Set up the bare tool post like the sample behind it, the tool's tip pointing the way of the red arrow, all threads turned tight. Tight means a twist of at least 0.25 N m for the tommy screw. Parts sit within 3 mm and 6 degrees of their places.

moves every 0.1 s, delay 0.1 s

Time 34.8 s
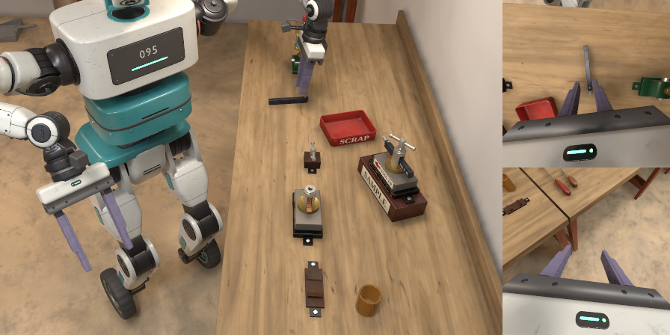C543 R434702401535581453420500440075e338635450 L544732584488599499490500599030e512644645

hold
hold
hold
L500503499
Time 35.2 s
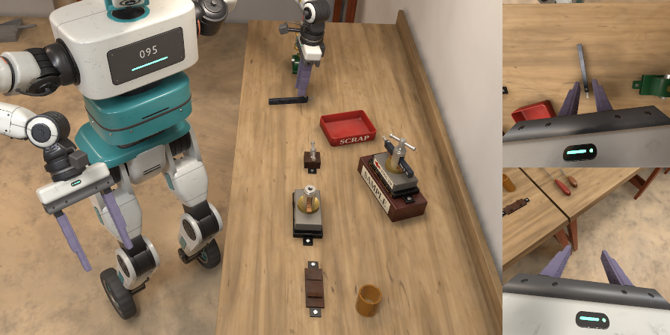C543 R434702401535581453420500440075e338635450 L544733585490599499492500600030e511644645

L500506498
L499510498
L499513498
L500514499
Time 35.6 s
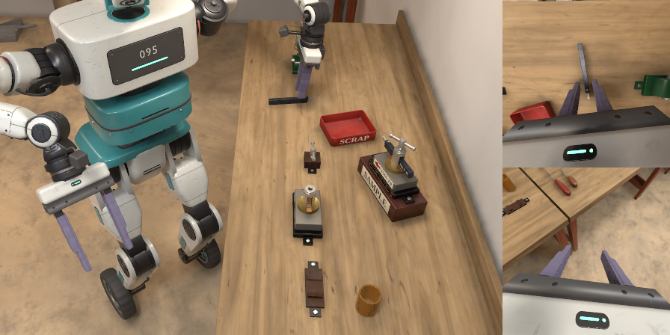C543 R434702401535581453420500440075e338635450 L544736584489599499492500600030e513644645

L500514500501500500500
L500510500
L500506500500500500500
hold
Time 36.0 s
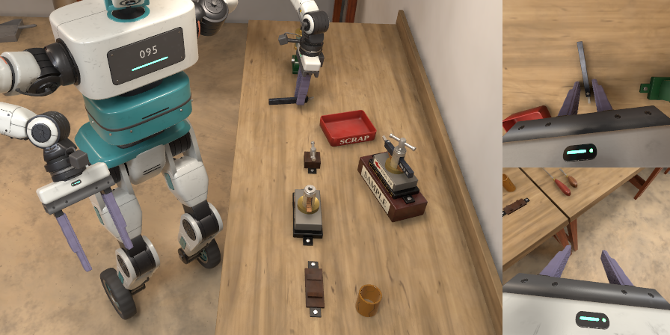C543 R434702401535581453420500440075e338635450 L544741584489599500492499600030e515645643

hold
hold
L500500500500500500470
L500501500
hold
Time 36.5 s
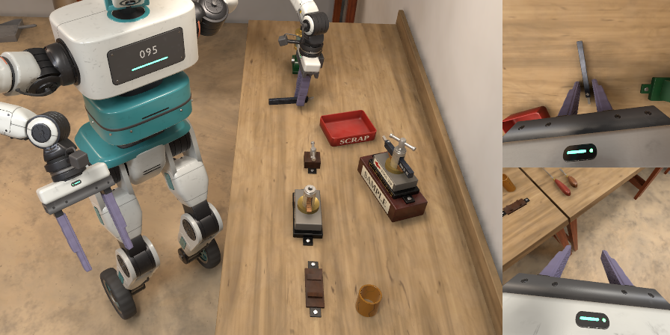C543 R434702401535581453420500440075e338635450 L544742584489599499492500600018e515645643

hold
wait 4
L500497499500499500500
L500493497500498500500
L500488491500495500500
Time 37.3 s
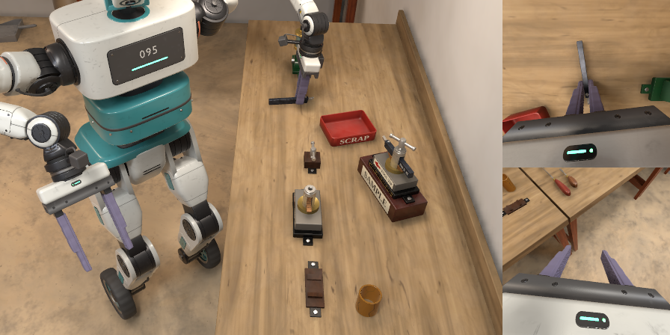C543 R434702401535581453420500440075e338635450 L544741584490599499491500600012e515645644

L499484485500491500500
L499483477500487500500
L499484471500485501500
L499487466500484501500e522516489
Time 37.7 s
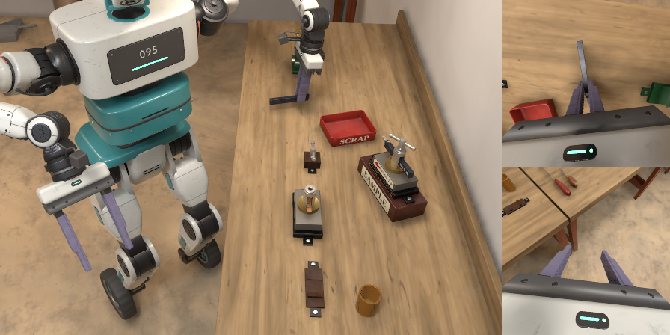C543 R434702401535581453420500440075e338635450 L543735576490600498475500597012e519647641

L500489464499484500500
L500490464499484500500
L499491464500484500500
L499493463500484500500
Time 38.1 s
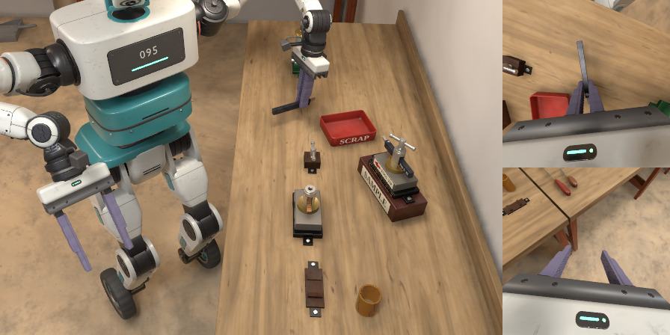C543 R434702401535581453420500440075e338635450 L543730561491599495453500588012e530655634

L499494463499483501500
L500494463499483501500
L500493463499484500500
L499494463500484500500
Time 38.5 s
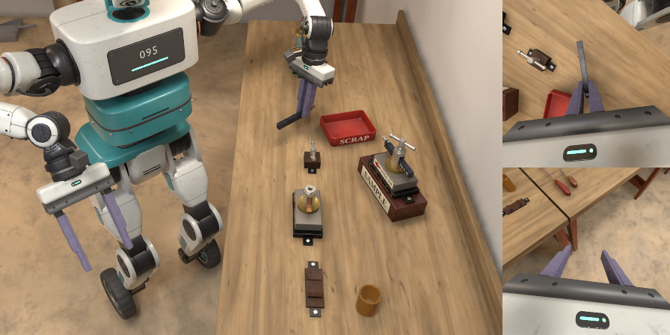C543 R434702401535581453420500440075e338635450 L542728544492599493433499574012e541666622

L499495463500483500500
L499495462500483500500
L499495462499483500500
L499496462499483500500
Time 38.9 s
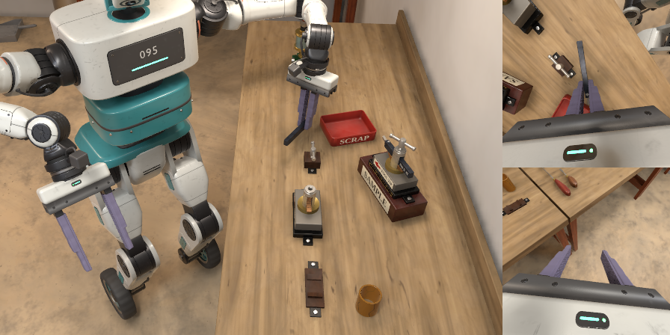C543 R434702401535581453420500440075e338635450 L542725528494599492416499555012e548676605

L499497462499483500500e509511462
L500497462500484500500e508506462
L500497463500484500500e505507461
L499498464499484499500e503507464
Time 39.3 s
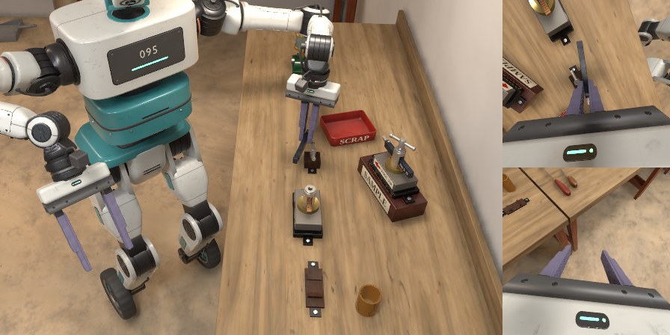C543 R434702401535581453420500440075e338635450 L542724512496600491405499532012e552680587

L499500465499484499500
L499500468499487500500
L499500472499490500500
L500501481499494500500
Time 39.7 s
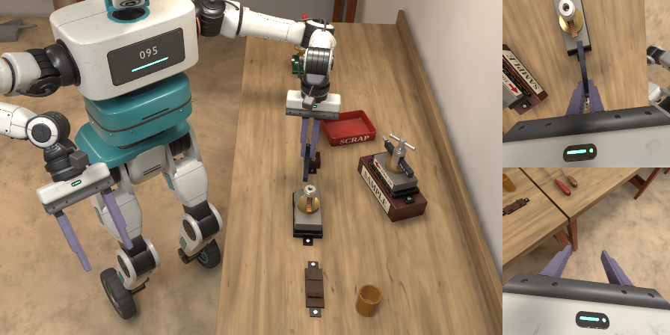C543 R434702401535581453420500440075e338635450 L541724497498600490401499511012e551682573

L500500489
L500499495499499500500
hold
hold
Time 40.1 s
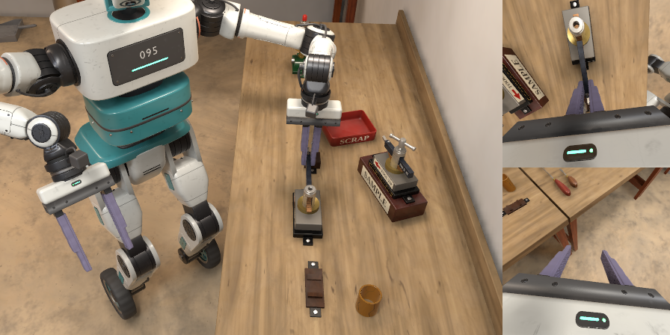C543 R434702401535581453420500440075e338635450 L541725493499599489400500507012e551682570

hold
L499501499
L499503497
L499503494
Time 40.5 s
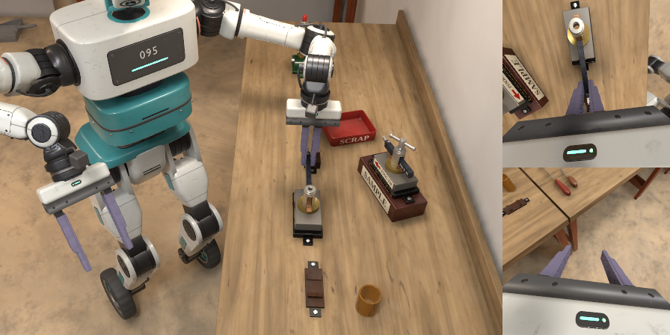C543 R434702401535581453420500440075e338635450 L541725492499599489400500507012e551682570

L499501492
L500500493
L500500495
hold
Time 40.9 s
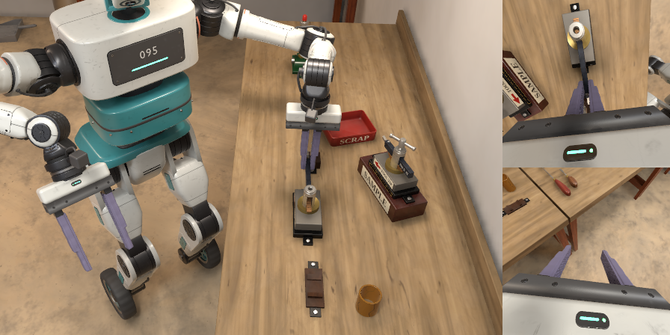C543 R434702401535581453420500440075e338635450 L540726490499599490400499507012e550682568

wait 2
L500499497
L500499498
L501499498
L502499498
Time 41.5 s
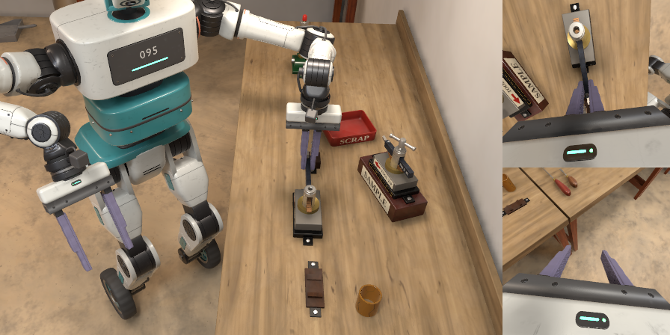C543 R434702401535581453420500440075e338635450 L541726490499599490400499507012e551682568

hold
L502499498
L500499498
L499499497
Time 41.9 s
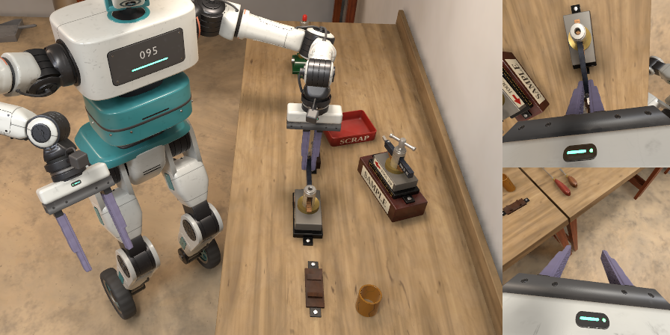C543 R434702401535581453420500440075e338635450 L541726490499599489400499507012e550682568

hold
hold
L499499500
hold
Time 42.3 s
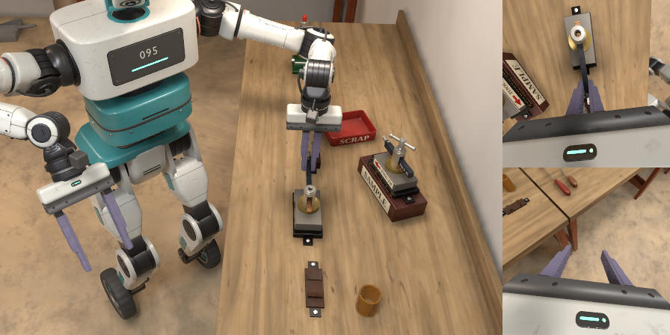C543 R434702401535581453420500440075e338635450 L541726489499599489400500507012e550682567

hold
L500500497
L500500493
L499499488
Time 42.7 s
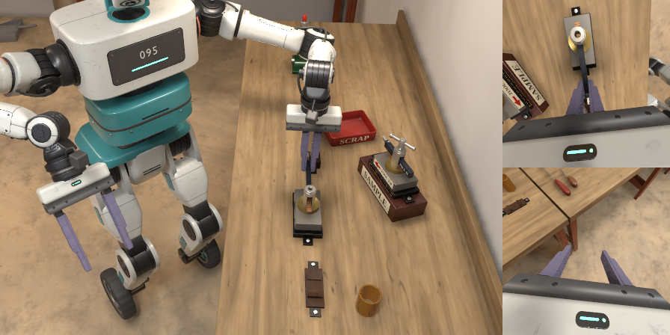C543 R434702401535581453420500440075e338635450 L541726488499599490400499507012e550682566

L498499483
L499499480
L499499479
L499499478
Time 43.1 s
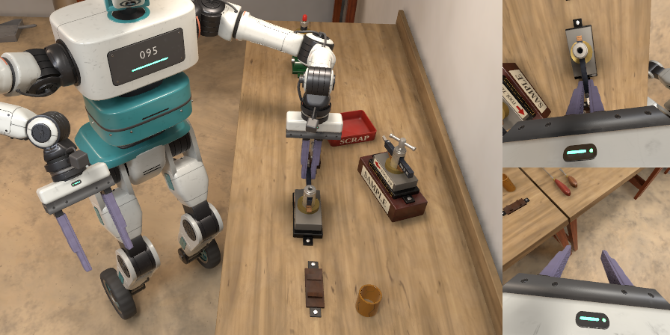C543 R434702401535581453420500440075e338635450 L540726480499599490400499507012e548682558

L499499479
L498500482
L499501487
L499502492
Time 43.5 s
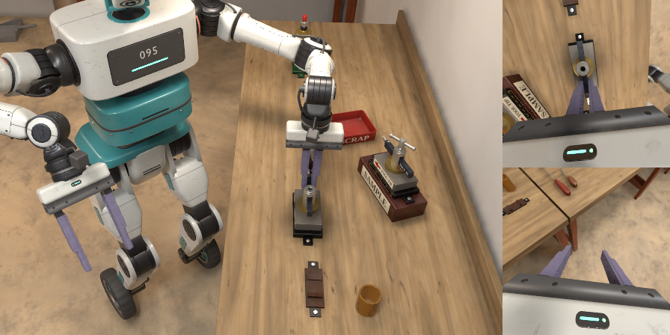C543 R434702401535581453420500440075e338635450 L539726472499599490400500507012e546681551

hold
L500500499
hold
hold
L500500500500500500514
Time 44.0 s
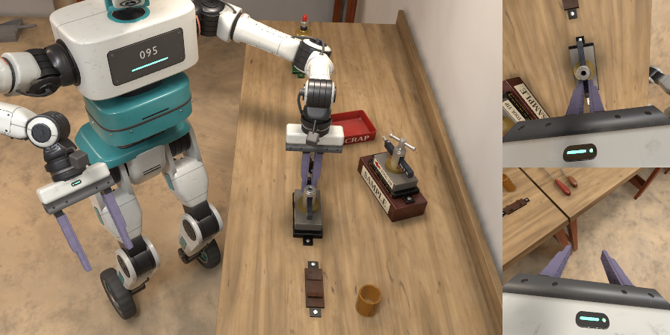C543 R434702401535581453420500440075e338635450 L539727471499599489400499507012e546681550

hold
hold
hold
hold
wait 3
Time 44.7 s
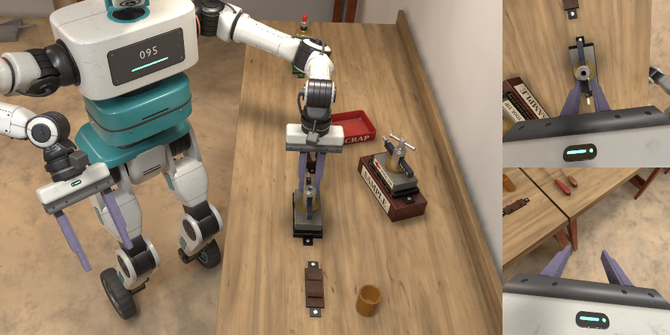C543 R434702401535581453420500440075e338635450 L539727471499599489400500507026e546681550

hold
L500497501
L500493502
L500487503500498500500e503489503
L500483505500496500500e504485503
L501482508500492500500e504487504
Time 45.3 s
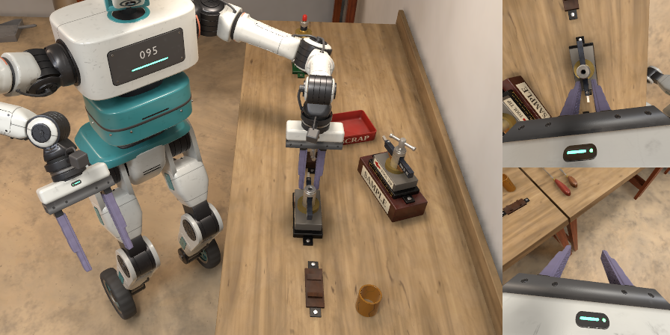C543 R434702401535581453420500440075e338635450 L539723472499599489400500505026e547677551

L502485510501488501500e504488506
L502488512501486501500e505486509
L502491515501484501540e505490511
L503494516501483501540e505491513
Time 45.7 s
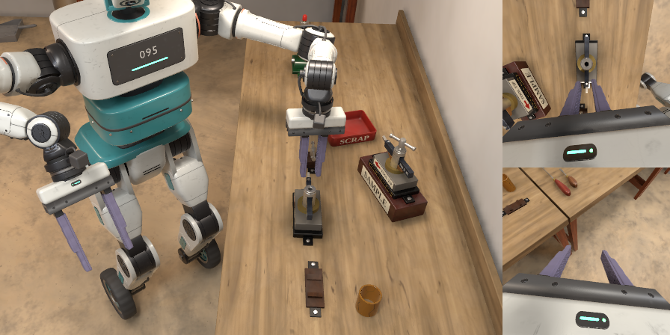C543 R434702401535581453420500440075e338635450 L540716478500600490401499483026e549673555

L503496517501483501540e505490514
L503497518501483501540e505491516
L503499518501483501540e504496515
L504499518501483501538e503500513
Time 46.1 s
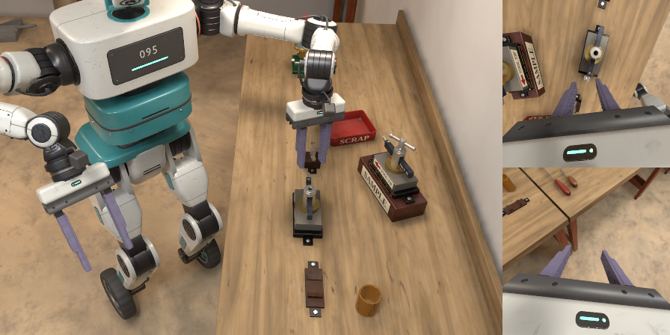C543 R434702401535581453420500440075e338635450 L541715484501600491408498461065e551669562

L503500518502483501500
L503501517502483501500
L503501517501483501500
L504502518501483501500
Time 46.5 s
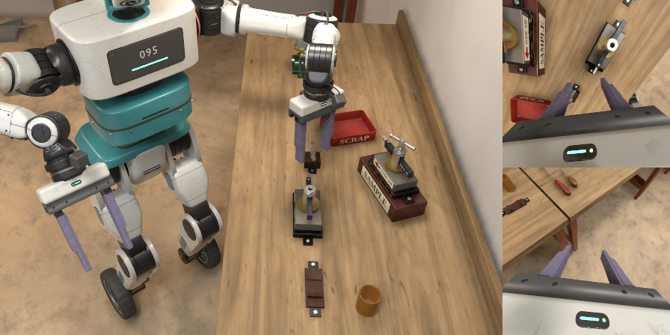C543 R434702401535581453420500440075e338635450 L543715493502600494423498436095e552670568

L504502518501483501500
L503503517501483501500
L502503517501484501500
L503503517501484501500
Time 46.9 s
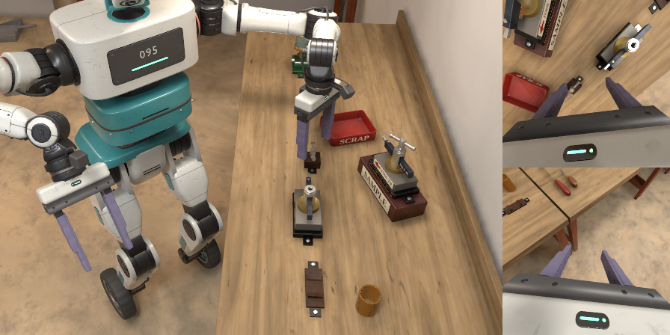C543 R434702401535581453420500440075e338635450 L545716499502600495439498421095e553671575

L503504517502483501500
L503506516502483501500
L503507516501483501500
L503509515501483501500
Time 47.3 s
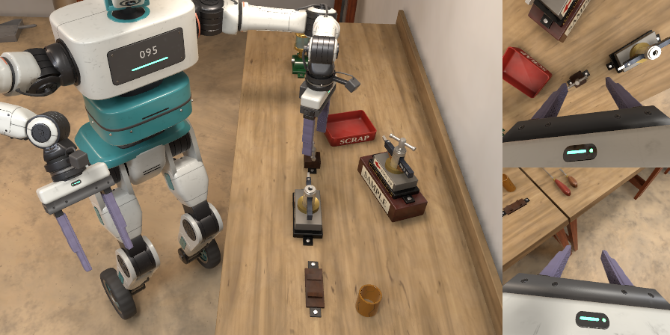C543 R434702401535581453420500440075e338635450 L546718507502600498461499408095e553671581

L502510513501484501500
L502512510501485501500
L501512507501486501500
L501509504501489501500
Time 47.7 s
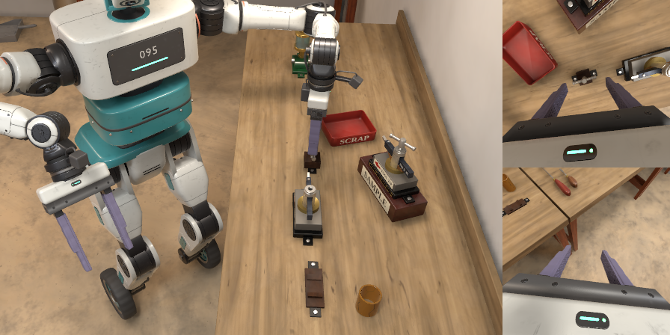C543 R434702401535581453420500440075e338635450 L547723512500600499485499401095e553673586

L500506502501493500500
L500503501500497500500
hold
hold
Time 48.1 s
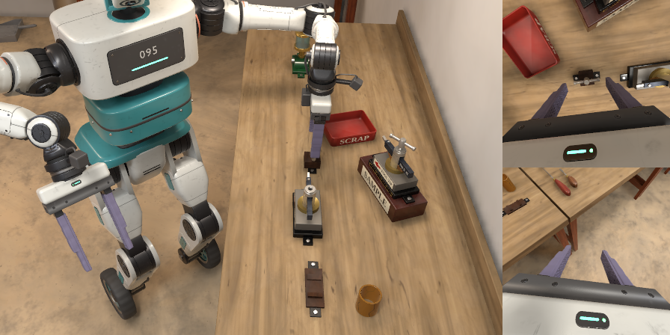C543 R434702401535581453420500440075e338635450 L547725513500600500494500400095e553673586

hold
L500503499
L500506499
L500511500
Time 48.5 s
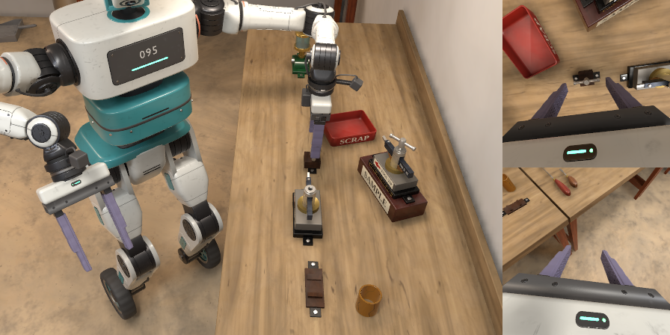C543 R434702401535581453420500440075e338635450 L547726513500600500494500400095e553674586

L499514500
L499515500
L500513500
L500510500
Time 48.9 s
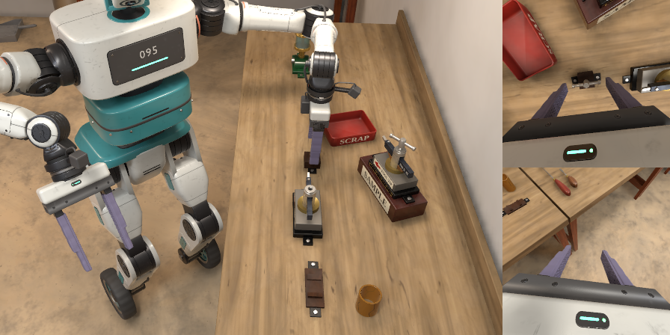C543 R434702401535581453420500440075e338635450 L547732513500600500494500400095e552676587

L500506500
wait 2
L500500500500500500460
L500501500500500500460
L500501500500500500460
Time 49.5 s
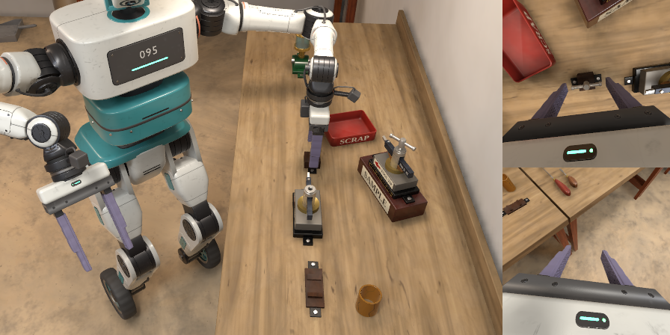C543 R434702401535581453420500440075e338635450 L547734513500600500493500400095e552676587

hold
L500500500500500500460
L500500500500500500460
L500500500500500500490
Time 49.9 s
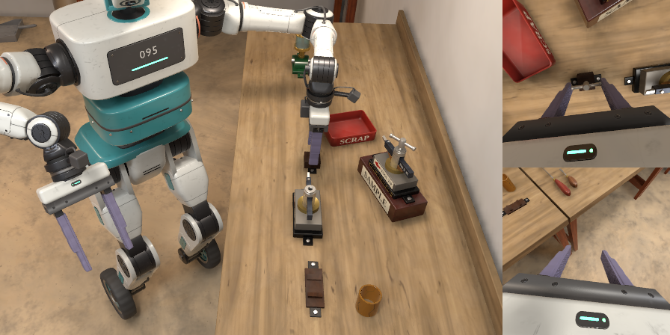C543 R434702401535581453420500440075e338635450 L547734513500600500493500400071e552676587

L500500500500500500490
L500500500500500500490
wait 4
L500496500
L500491500
L500483498500499500500
L499477496500497500500
L498472489500495500500
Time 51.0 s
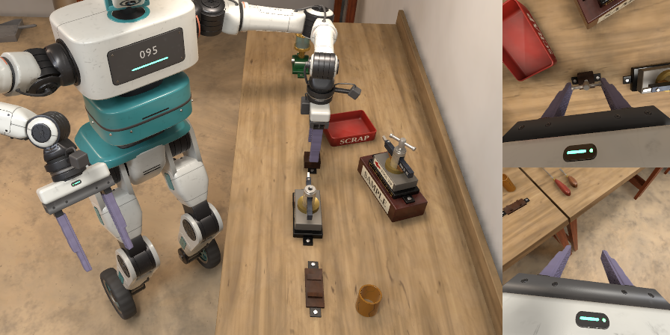C543 R434702401535581453420500440075e338635450 L547728512500600500495500400071e553675585

L498469481500492500500
L496471473501490500500e502483469
L495475467500488500500e500475465
Re500497500 L494477463499488500500e497475464
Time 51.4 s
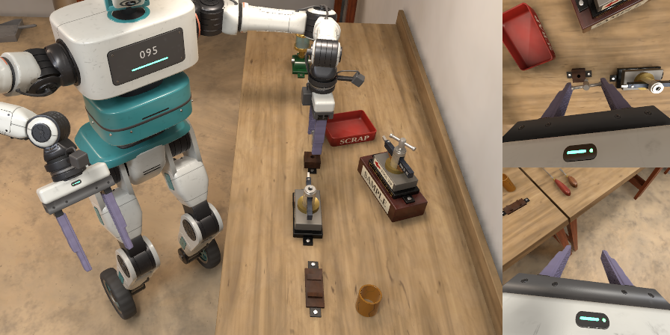C543 R434702401535581453420500440075e338635450 L545717503500600501507501400071e553668573

L494480461499488500500e495477465
Re500502500 L495484460500488499500e492479463
L494485459500488499500e488482460
L494487458499488500500
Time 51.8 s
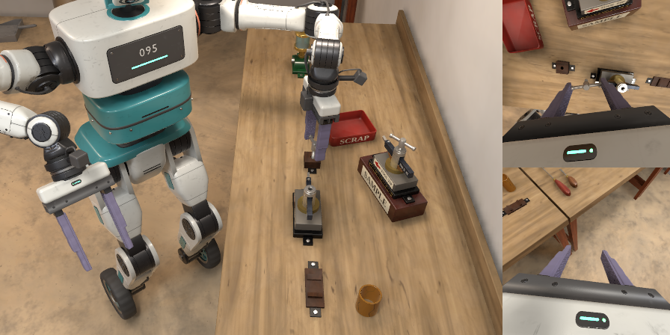C543 R434702401535581453420500440075e338635450 L543709486500600501526501403071e549659556

L494488457499488500500
L494495461499489499500
L495500466499490499500
L497503476499493500500
